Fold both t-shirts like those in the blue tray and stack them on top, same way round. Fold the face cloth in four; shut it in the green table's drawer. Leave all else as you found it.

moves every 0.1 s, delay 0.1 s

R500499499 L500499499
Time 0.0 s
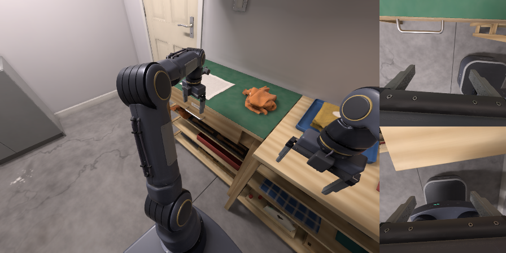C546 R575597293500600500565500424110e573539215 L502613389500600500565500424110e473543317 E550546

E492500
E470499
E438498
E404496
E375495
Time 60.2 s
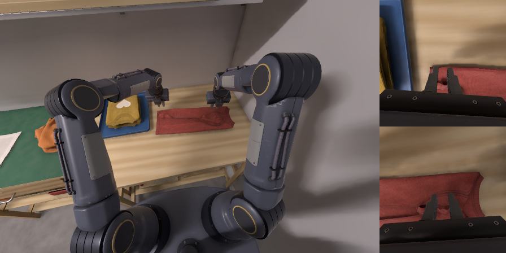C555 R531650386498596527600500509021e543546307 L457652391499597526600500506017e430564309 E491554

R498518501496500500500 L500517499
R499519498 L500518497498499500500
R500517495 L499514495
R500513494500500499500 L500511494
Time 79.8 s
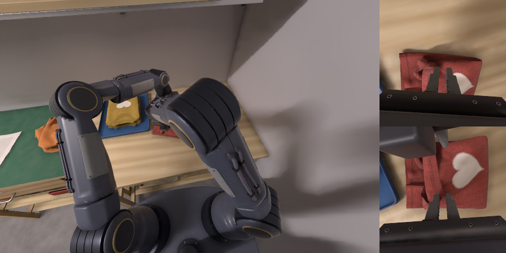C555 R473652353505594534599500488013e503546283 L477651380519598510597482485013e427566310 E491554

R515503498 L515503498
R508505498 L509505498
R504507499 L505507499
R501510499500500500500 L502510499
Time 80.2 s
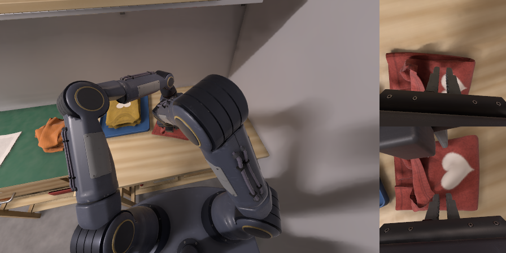C555 R478654352505594534599500488013e505544284 L482653379519598510597482485013e431567311 E491554

R501512499 L501512499
R500510499 L500510499
R500508499 L500507499e498505503
R498504499 L498504499e497504502
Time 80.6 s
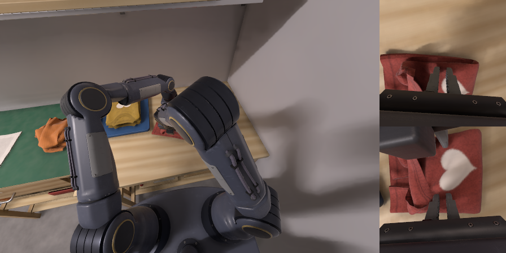C555 R478658353505594534599500488013e503546285 L482657379519598511597482485013e431569312 E491554

R496501500 L497502500e497502500
R493499500 L493499501e496500499
R490499500 L491499501e494500499
R488499500 L488499501e493500498
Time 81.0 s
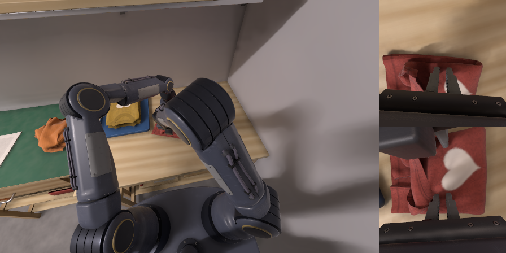C555 R476659353504594534599500488013e502547285 L480658379519598511597482485013e430569313 E491554

R486499501 L486499501e492500498
R484499502 L484499501501499501500e491500498
R484499502 L485500501
R484499502 L485500501
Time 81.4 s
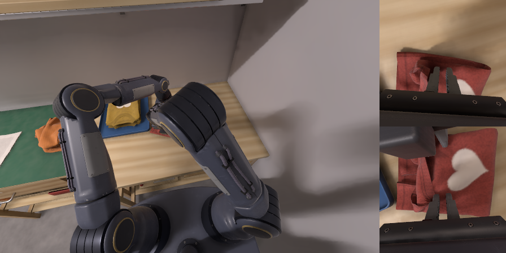C555 R470659354505594534599500487013e499549286 L474658380519598511597483485013e426569312 E491554

R484499501 L485500501
R484499501 L485500502
R485499501 L486500501
R490499501 L491499501
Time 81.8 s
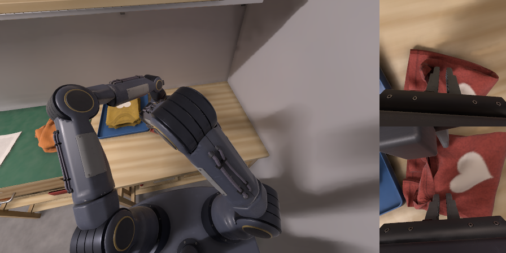C555 R463659354504594534599500488013e496552286 L468658381519598511597483485013e423570311 E491554

hold
hold
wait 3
R503499499 L501498499
R505499499 L502495499
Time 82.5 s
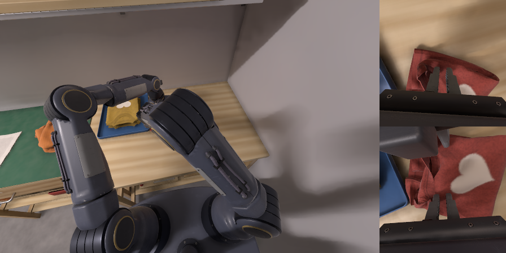C555 R462659355504594534599500488013e494553286 L466658381519598511597483485013e421570310 E491554

R509499498 L503492499
R511499498 L504489499
R512499498 L506489499
R513500497 L507490499
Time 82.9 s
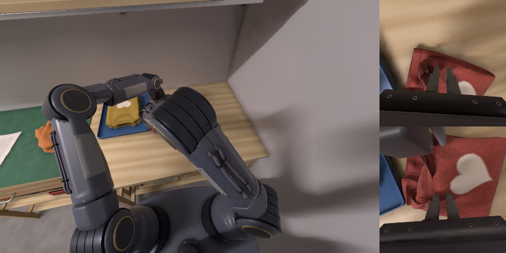C555 R464659354504594534599500488013e496552286 L467655381519598511597483485013e422568310 E491554

R513500497 L508493499
R513499498 L508494498
R513499498 L509495498
R513500497 L510496498
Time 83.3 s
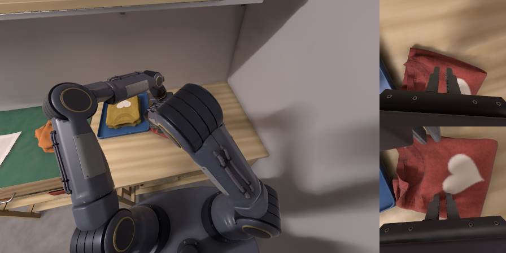C555 R469659354504594534599500488013e498550286 L470652381519598512597483485013e424567309 E491554

R512499498 L512496498
R512499498 L512497497
R512499498 L513497497
R512500498 L513498497
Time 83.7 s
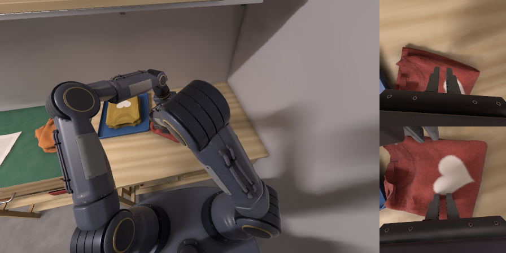C555 R474659353504594534599500488013e501548286 L474651380519598512597483485013e426566309 E491554

R509499498 L510498498
R507499498 L507498499
R503494499 L504495499
R501489499 L502492499
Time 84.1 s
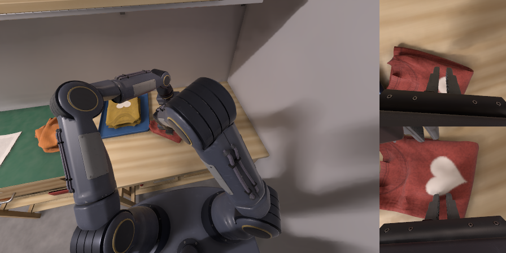C555 R477659353504594534599500488013e502547285 L478650379519598512597483485013e428566310 E491554

R500482499 L501487499
R500478499 L500483499
R501476499 L500481499
R500476500 L500481499
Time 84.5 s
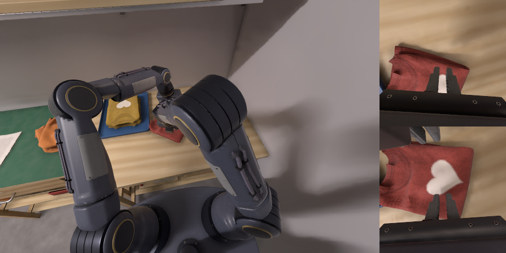C555 R478653352505594534599500488013e506544283 L478646379519598512597483485013e428564309 E491554

R500476500 L501482499
R501477499 L501482499
R501479499 L501484499
R501484499 L501488499
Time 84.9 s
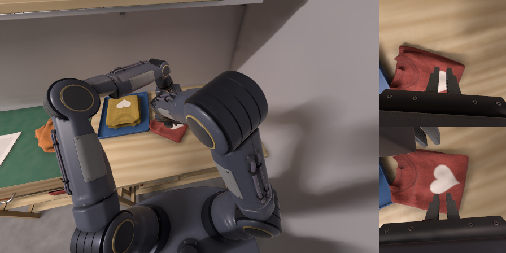C555 R478643353504594534599500488013e511541280 L478638379519598512597483485013e429562307 E491554

L501494499
R500497499
hold
hold
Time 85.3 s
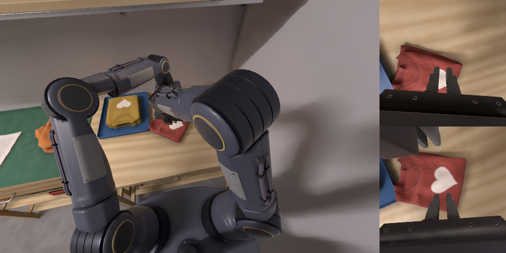C555 R478639353505594534599500488013e513540279 L478635379519598512597483485013e429561306 E491554

hold
hold
L499500499
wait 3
R501501498500501500503 L503501498500501501503
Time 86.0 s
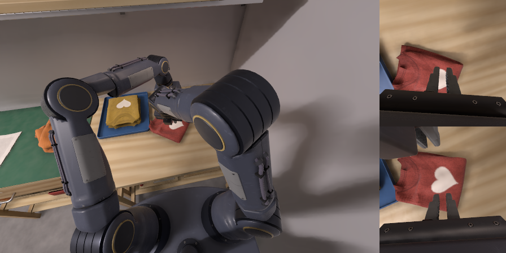C555 R478639353505594534599500488013e513540279 L478636379519598512597483485013e429561306 E491554

R502503497501502501507 L505503497500502502507
R503505494502503501500 L508507496500503503500
R504506492502504501513 L510510495500503504512
R504508491502504501500 L512511494500504505500
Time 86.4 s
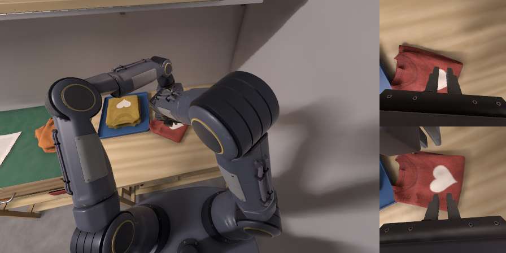C555 R478641351505593535599501484022e512540278 L480638378516598511597486482022e430561307 E491554

R505509491503505501505 L513511493500504505506
R504509491503505501500 L513512493500505505500
R505508491503505501505 L513512493500505505505
R505509491502505501500 L513511494500504506500
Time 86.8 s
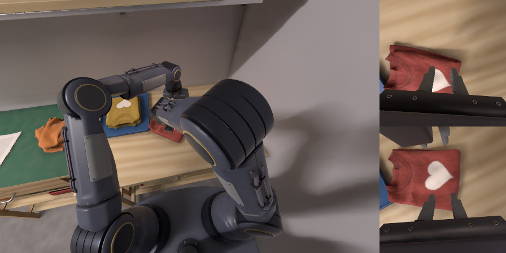C555 R480644348506592538597503478036e509540275 L485643376510599510597493476036e435562309 E491554

R505509490502505500505 L513511494500504506505
R504508490503505500500 L513511494500505505500
R504508490503505501505 L513512494500505505505
R505508491502505501500 L512511494500504505500e513507505
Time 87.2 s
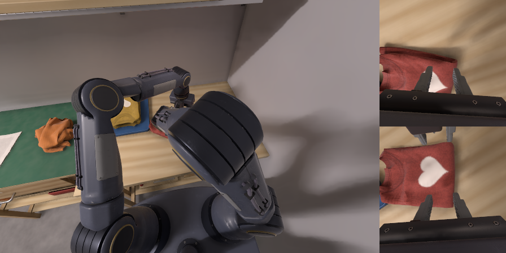C555 R482648344508591541596504471046e505541270 L491648374503600509595500470046e442564310 E491554

R505508492502505501500 L511510495500504505500e512507505
R503506494502504501500 L509508495500503504500e510506504
R502504495 L506505496500502503500
R501502497501501500500 L503502497
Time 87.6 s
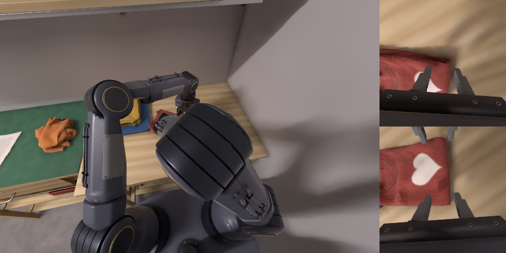C555 R483651342510590543593507465046e502542267 L495652372497600509594506465046e447566312 E491554

R500500498501500500503 L501500499500500500503
R500499499500500500500
hold
hold
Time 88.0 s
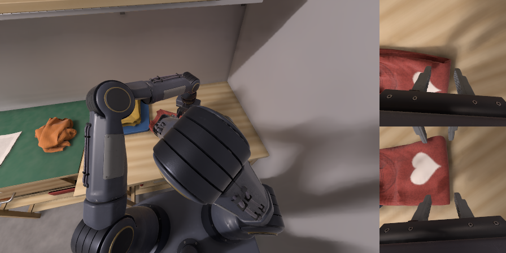C555 R484651341510590543593507465046e501543266 L495652372496600509593507465048e448566312 E491554

hold
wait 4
R499500499
hold
hold
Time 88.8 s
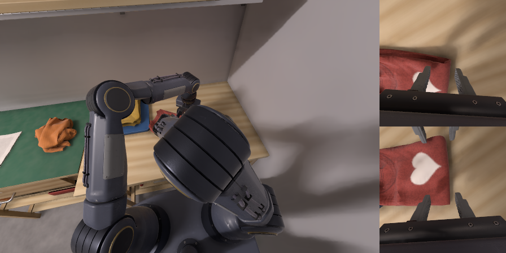C555 R483652341510590543593507465049e501543266 L495652372496600509593507465049e448566312 E491554

hold
R501501499 L501501499
R501503499 L501503499
R500506499 L500506499
R500508499 L500508499
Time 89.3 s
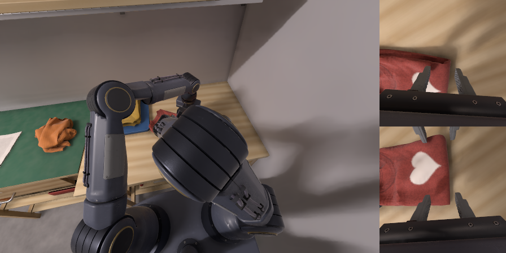C555 R483653341510590543593507465049e501543267 L495653372496600509593507465049e448567313 E491554

R500508499 L500509499
R501508499 L500509499
R501509499 L500509499
R501509499 L500509499
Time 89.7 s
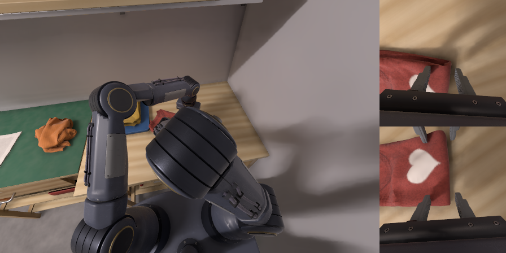C555 R483656341510590543593507465049e498545268 L495657372496600509593507465049e448568313 E491554

R500509500 L500509499
R500509500 L500509500
R500509499 L500508500
R500508499 L500508499
